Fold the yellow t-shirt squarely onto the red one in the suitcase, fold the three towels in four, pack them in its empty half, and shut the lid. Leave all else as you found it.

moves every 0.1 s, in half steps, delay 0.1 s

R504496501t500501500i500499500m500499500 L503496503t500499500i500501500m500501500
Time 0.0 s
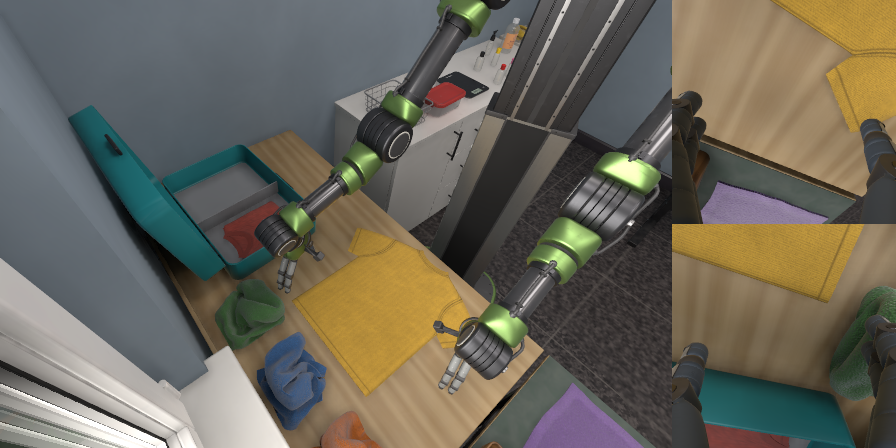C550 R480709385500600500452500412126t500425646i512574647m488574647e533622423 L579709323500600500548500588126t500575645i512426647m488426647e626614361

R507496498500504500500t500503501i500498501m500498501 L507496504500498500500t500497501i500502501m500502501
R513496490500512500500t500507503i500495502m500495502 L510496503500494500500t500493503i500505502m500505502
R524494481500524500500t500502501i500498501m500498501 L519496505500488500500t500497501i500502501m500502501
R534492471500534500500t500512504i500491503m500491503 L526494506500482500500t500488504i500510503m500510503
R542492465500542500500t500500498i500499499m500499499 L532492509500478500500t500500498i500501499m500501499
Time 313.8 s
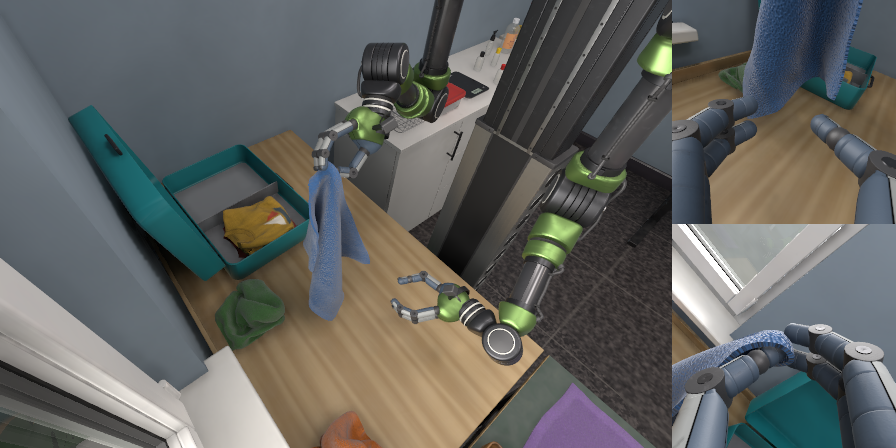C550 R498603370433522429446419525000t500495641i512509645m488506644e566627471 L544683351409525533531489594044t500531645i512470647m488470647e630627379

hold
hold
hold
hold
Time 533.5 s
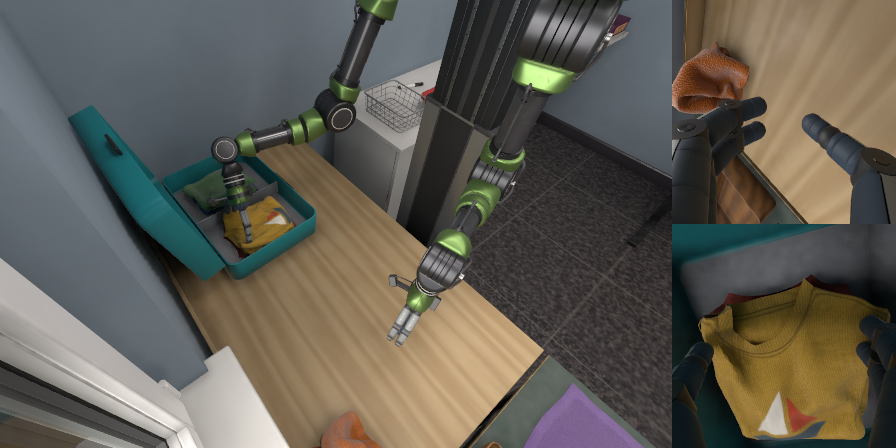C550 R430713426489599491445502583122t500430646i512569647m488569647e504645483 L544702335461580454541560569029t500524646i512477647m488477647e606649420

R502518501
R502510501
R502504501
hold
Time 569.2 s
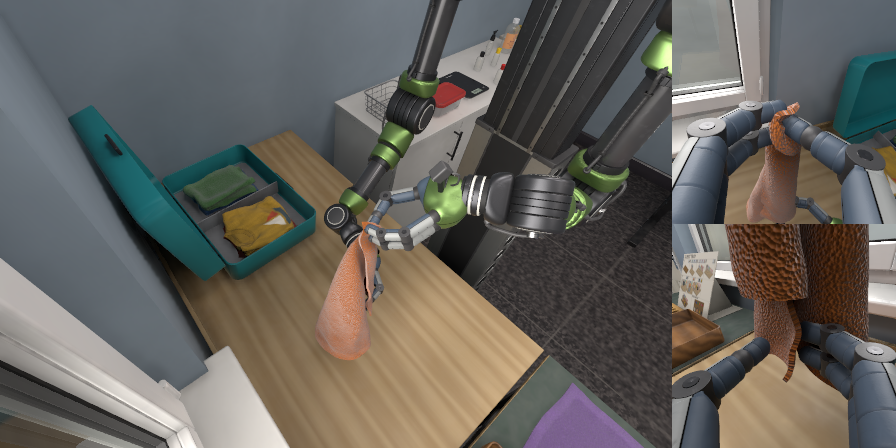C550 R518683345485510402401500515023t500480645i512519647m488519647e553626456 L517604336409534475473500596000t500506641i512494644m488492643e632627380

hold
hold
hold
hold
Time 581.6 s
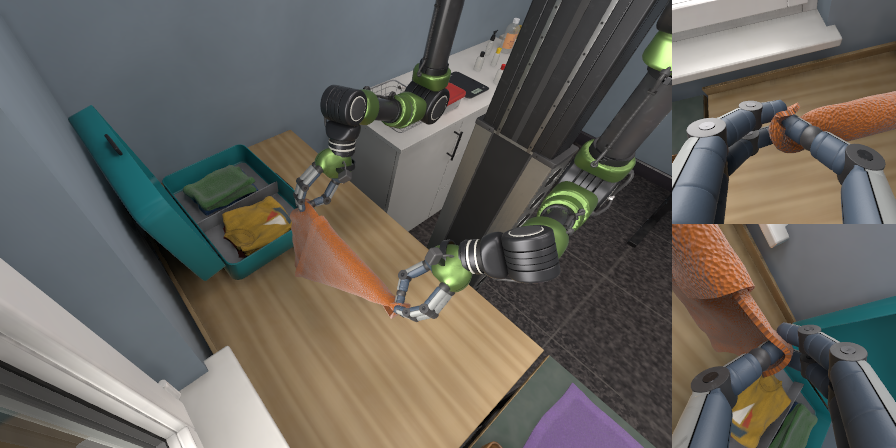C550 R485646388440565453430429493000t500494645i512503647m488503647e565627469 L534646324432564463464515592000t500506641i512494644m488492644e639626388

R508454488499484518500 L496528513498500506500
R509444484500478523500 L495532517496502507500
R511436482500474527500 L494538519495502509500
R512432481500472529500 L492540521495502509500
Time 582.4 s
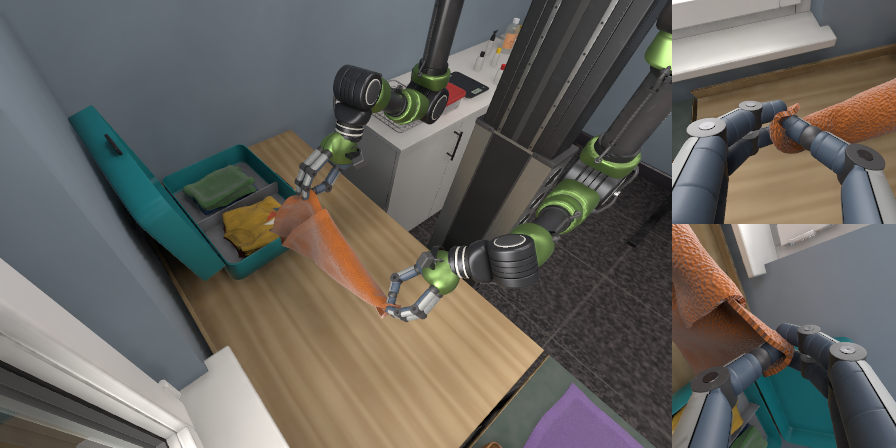C550 R488628382439549438453414479000t500494645i512502647m488503647e564627469 L532657329427557462463515592000t500506641i512494644m488492644e644625391

R517436470500472529500 L481542538495502509500
R520438468500472529500 L477540545495500509500
R522440467500472529500 L473540550495500509500
R521442464500472529500 L467538555497500512500
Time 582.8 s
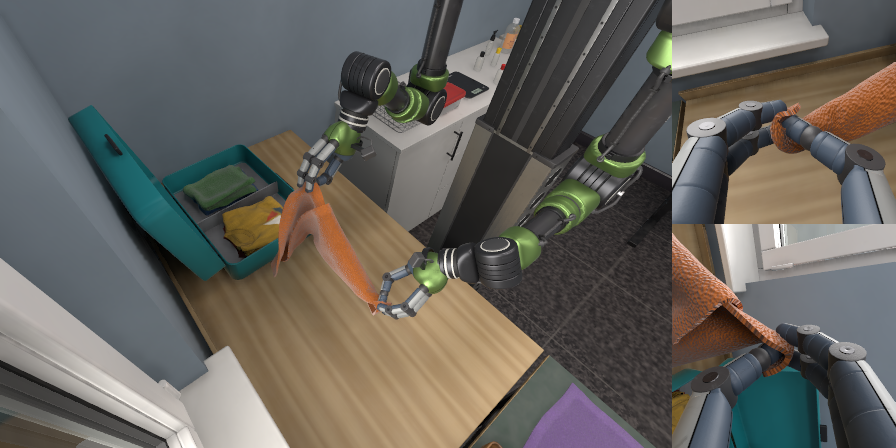C550 R490618376442540429471408472000t500494645i512502647m488503647e563627467 L528664335425553461463515592000t500506641i512494644m488492644e647624391

R521446462498472529500 L467536555497502512500
R521450464499472527500 L468534553497502512500
R520456468500476523500 L472530548
R516460473501482519500 L476526541496502507500
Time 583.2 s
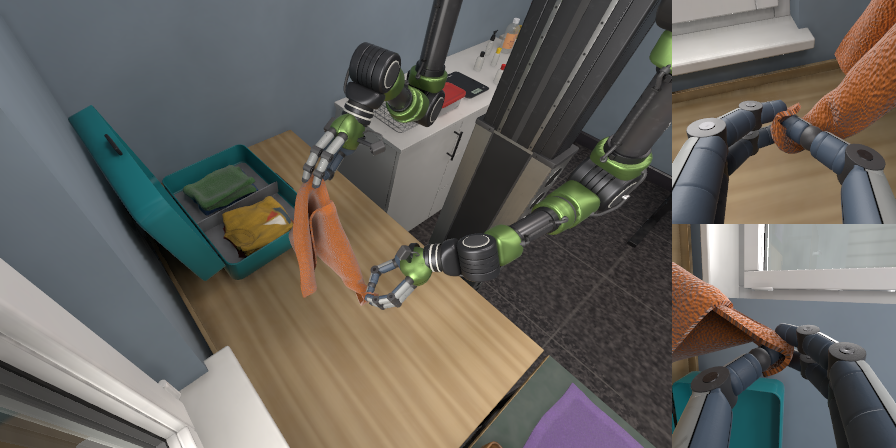C550 R493609370448531420490405470000t500494645i512501646m488503647e561627465 L523669343422548460462514591000t500506641i512494644m488492644e648624388

R511472482499488512500 L483516529
hold
R504492499 L500504508500500500500
hold
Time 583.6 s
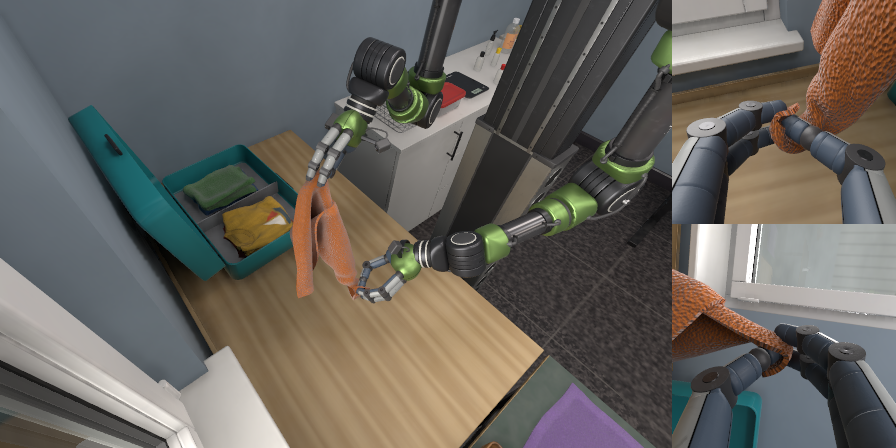C550 R495605367451528417498405469000t500494645i512501646m488503647e560627464 L520672348420545460462514591000t500506641i512494644m488492644e648625387

hold
hold
hold
hold
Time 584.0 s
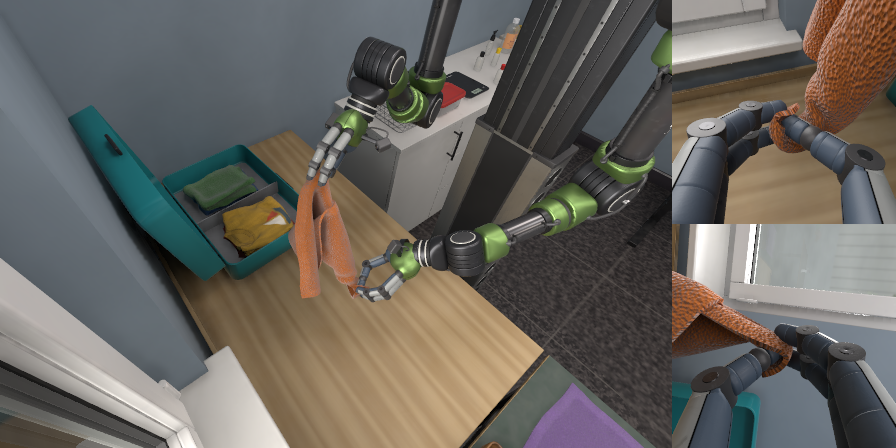C550 R495605367451527417498405470000t500494645i512501646m488503647e560627464 L520672348420545460462514591000t500506641i512494644m488492644e648625387

hold
hold
hold
hold
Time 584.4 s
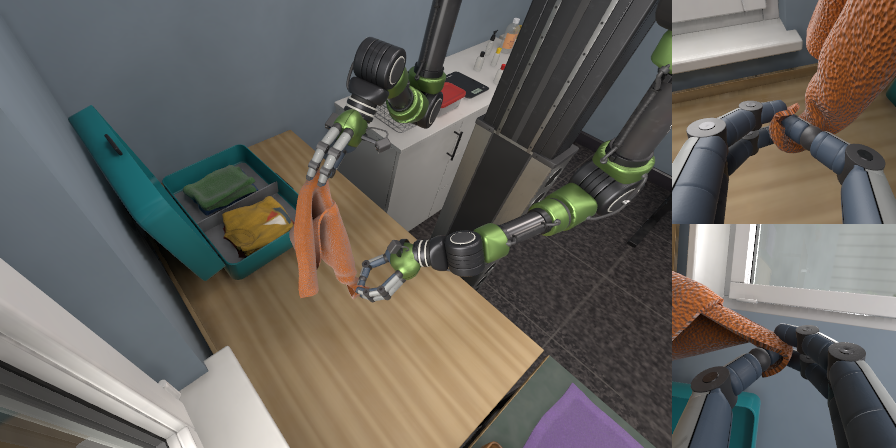C550 R495605367451527417498405470000t500494645i512501646m488503647e560627464 L520672348420545460462514592000t500506641i512494644m488492644e648625387

hold
hold
hold
hold
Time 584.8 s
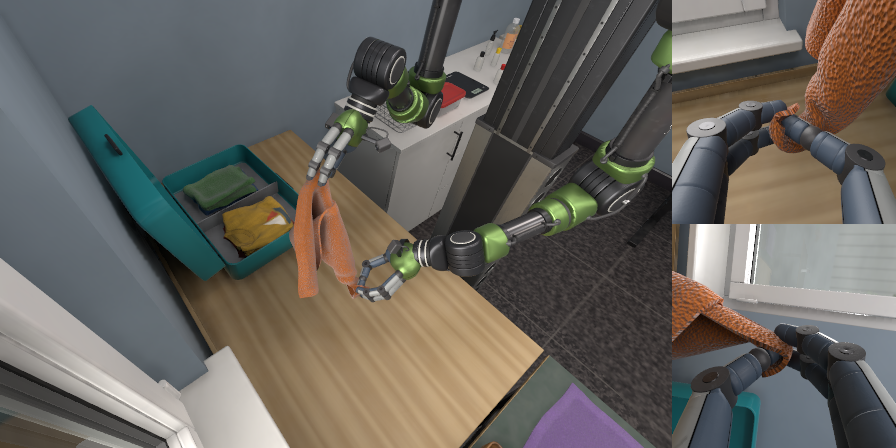C550 R495605367451527417498405470000t500494645i512501646m488503647e560627464 L520672348420545460462514592000t500506641i512494644m488492644e648625387

hold
hold
hold
hold
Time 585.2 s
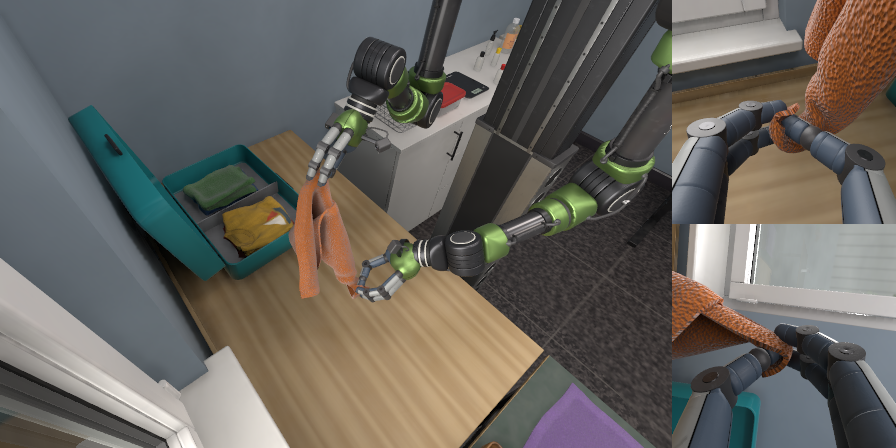C550 R495605367451527417498405470000t500494645i512501646m488503647e560627464 L520672348420545460462514592000t500506641i512494644m488492644e648625387

hold
hold
hold
hold
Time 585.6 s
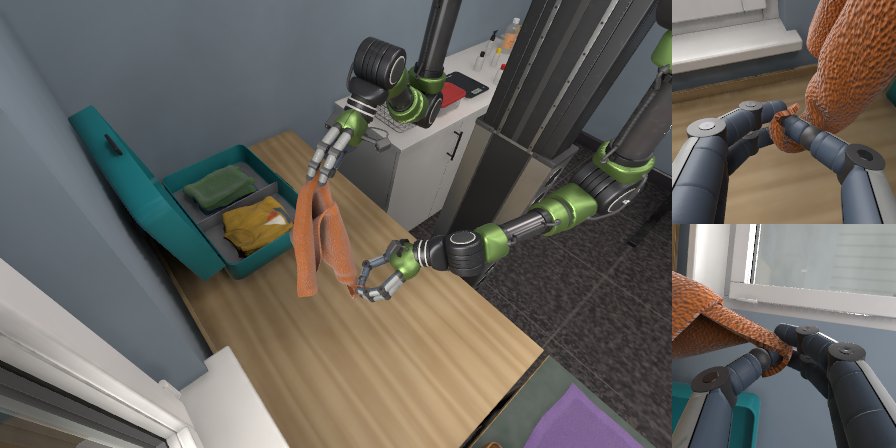C550 R495605367451527417498405470000t500494645i512501646m488503647e560627464 L520672348420545460462514592000t500506641i512494644m488492644e648625387

hold
hold
hold
hold
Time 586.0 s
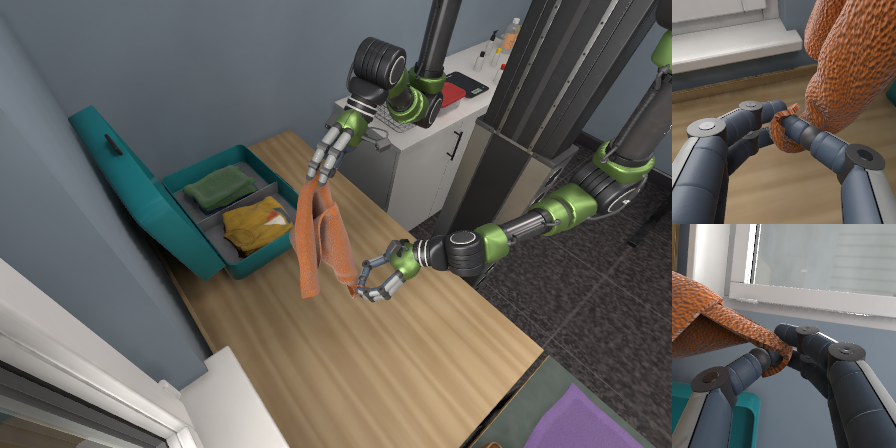C550 R495605367451527417498405470000t500494645i512501646m488503647e560627464 L520672348420545460462514592000t500506641i512494644m488492644e648625387

hold
hold
hold
hold
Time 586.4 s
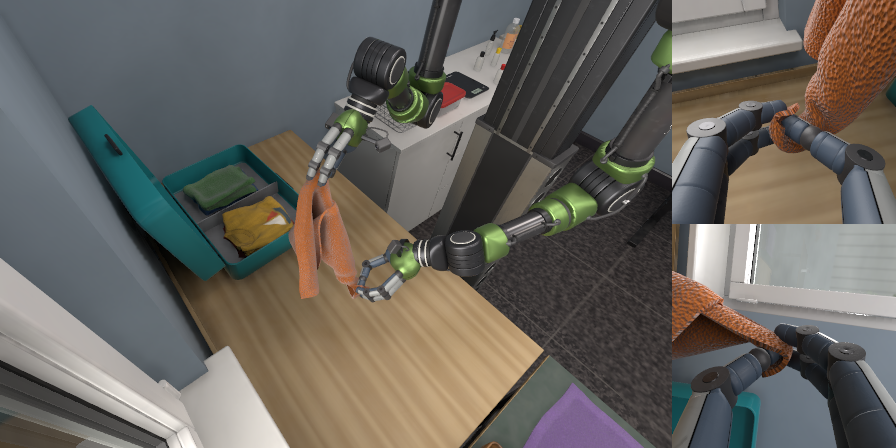C550 R495605367451527417498405470000t500494645i512501646m488503647e560627464 L520672348420545460462514592000t500506641i512494644m488492644e648625387

hold
hold
hold
R506498487 L495502509499500502500
R510498472 L487506523498500501500
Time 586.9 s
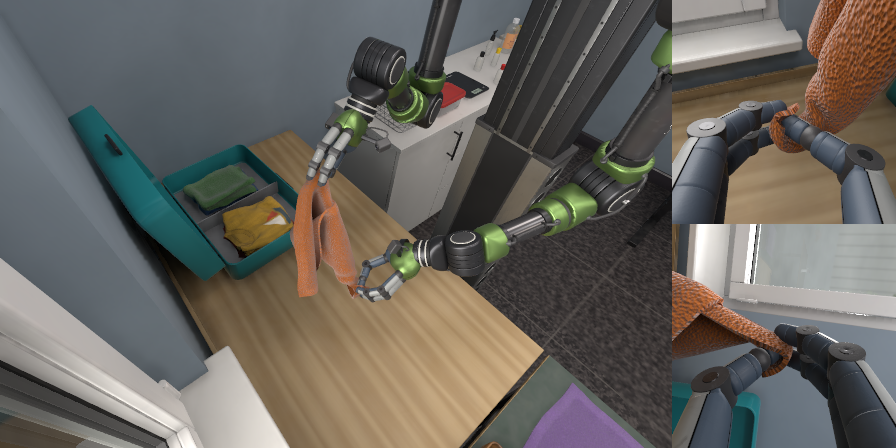C550 R495605367451527417498405470000t500494645i512501646m488503647e560627463 L520672348420545460462514592000t500506641i512494644m488492644e648625387

R517498447 L476510541497500503500
R521498427 L465512557494500505500
R527498414 L460512566494500507500
R527498412 L457512569494500507500
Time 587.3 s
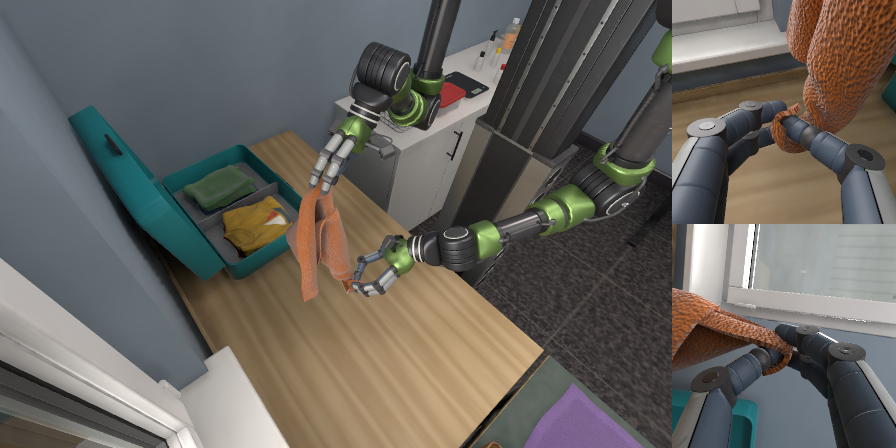C550 R497605359451527417498405470000t500494645i512501646m488503647e557626457 L515674354420543459462515591000t500506641i512494644m488492644e647625383

R524498424 L463510562496500507500
R520496439 L471510550
R512496464 L482506532
hold
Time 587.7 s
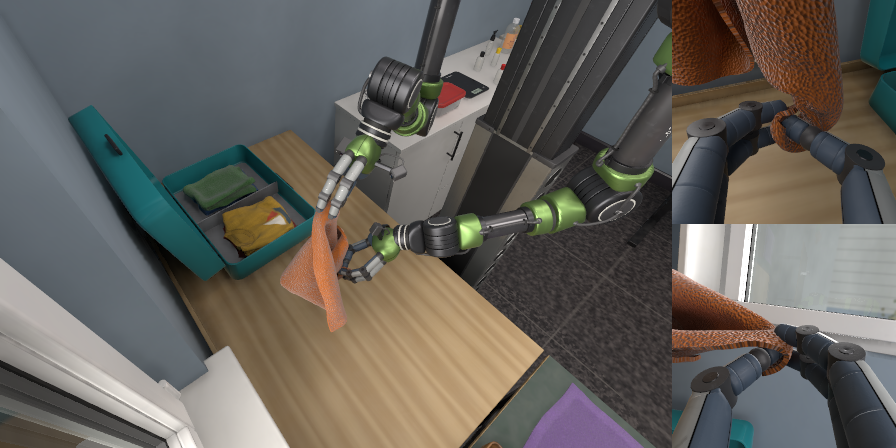C550 R500606346451528417498405469000t500494645i512501646m488503647e555625450 L509675363418539458460515591000t500506641i512494644m488492644e644626380

R506494495
hold
hold
hold
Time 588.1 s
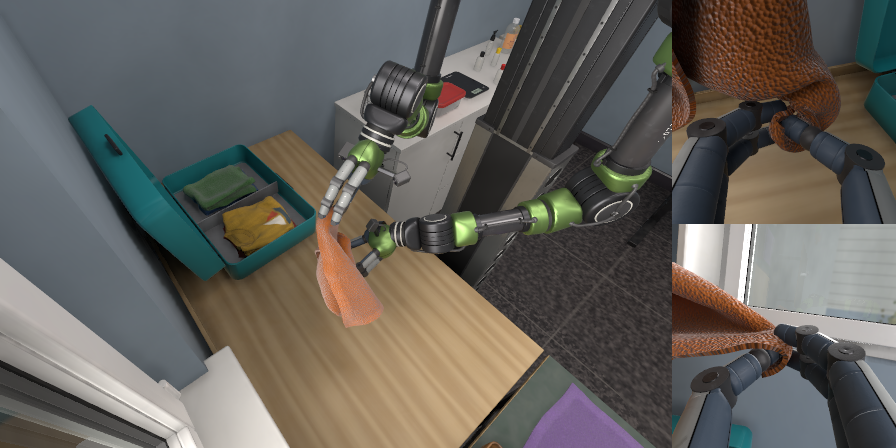C550 R501606345451528417498405469000t500494645i512501646m488503647e555625449 L508675364418539458460515591000t500506641i512494644m488492644e643626380

hold
hold
hold
hold
